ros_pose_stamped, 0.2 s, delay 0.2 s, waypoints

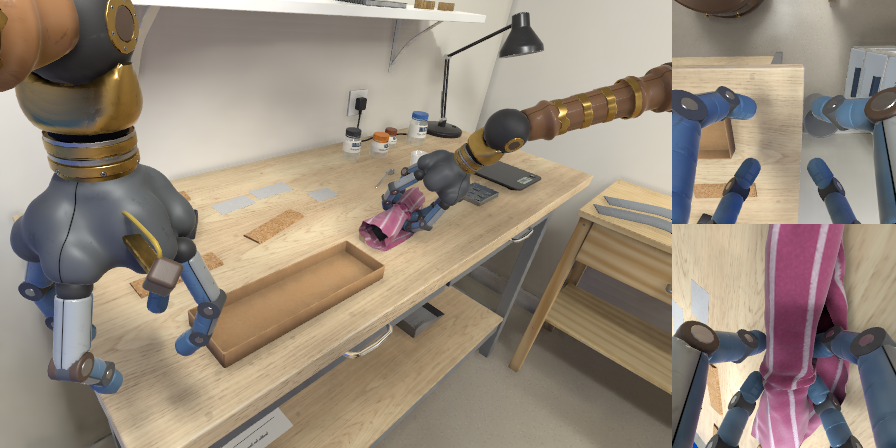R 619 -293 935, 56 21 -80, -79 45 -42, 52, tips 0 -35 179, 36 8 179, 5 37 179, -34 -5 178. L 484 332 1049, 0 0 -100, -70 72 0, 80, tips 0 50 179, 49 0 179, 0 -50 179, -50 0 179. Base. Camera 161 406 1367, 59 -63 -51, -68 -72 10
right_pose: {position: {x: 0.6187, y: -0.2929, z: 0.9352}, orientation: {x: -0.521, y: 0.794, z: -0.066, w: 0.306}}
right_gripper: {position: 0.0521}
right_thumb: {thumb_x: 0.0000, thumb_y: -0.0352, thumb_z: 0.1788}
right_index: {index_x: 0.0358, index_y: 0.0076, index_z: 0.1786}
right_middle: {middle_x: 0.0050, middle_y: 0.0365, middle_z: 0.1786}
right_ring: {ring_x: -0.0343, ring_y: -0.0054, ring_z: 0.1784}
left_pose: {position: {x: 0.4839, y: 0.3320, z: 1.0487}, orientation: {x: 0.377, y: -0.926, z: 0.001, w: 0.001}}
left_gripper: {position: 0.0800}
left_thumb: {thumb_x: 0.0000, thumb_y: 0.0495, thumb_z: 0.1787}
left_index: {index_x: 0.0494, index_y: 0.0000, index_z: 0.1790}
left_middle: {middle_x: 0.0003, middle_y: -0.0501, middle_z: 0.1791}
left_ring: {ring_x: -0.0499, ring_y: 0.0002, ring_z: 0.1791}
base: {forward: 0.0000, left: 0.0000, turn_left: 0.000}

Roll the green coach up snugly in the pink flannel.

right_pose: {position: {x: 0.6101, y: -0.2971, z: 0.9350}, orientation: {x: -0.528, y: 0.808, z: -0.051, w: 0.257}}
right_gripper: {position: 0.0676}
right_thumb: {thumb_x: 0.0000, thumb_y: -0.0439, thumb_z: 0.1789}
right_index: {index_x: 0.0437, index_y: -0.0022, index_z: 0.1786}
right_middle: {middle_x: -0.0013, middle_y: 0.0436, middle_z: 0.1787}
right_ring: {ring_x: -0.0441, ring_y: 0.0014, ring_z: 0.1787}
left_pose: {position: {x: 0.4840, y: 0.3322, z: 1.0489}, orientation: {x: 0.381, y: -0.925, z: -0.002, w: -0.001}}
left_thumb: {thumb_x: 0.0000, thumb_y: 0.0496, thumb_z: 0.1786}
left_index: {index_x: 0.0493, index_y: 0.0000, index_z: 0.1790}
left_middle: {middle_x: 0.0003, middle_y: -0.0502, middle_z: 0.1790}
left_ring: {ring_x: -0.0502, ring_y: 0.0002, ring_z: 0.1790}
base: {forward: -0.0003, left: -0.0003, turn_left: 0.000}
